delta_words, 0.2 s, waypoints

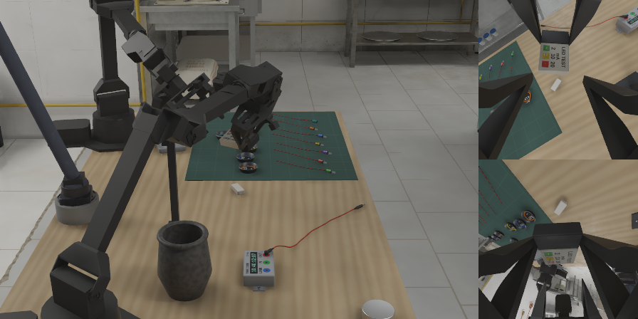R 10 557 1360, -23 88 42, -52 26 -82, 49. L -73 531 1397, 66 72 -23, -55 25 -80, 64. Camera 720, -1 41 91, 100 1 0

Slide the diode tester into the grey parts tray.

R tipaway 0 close 10 L right 7 down 5 near 1 tipaway 0 close 1
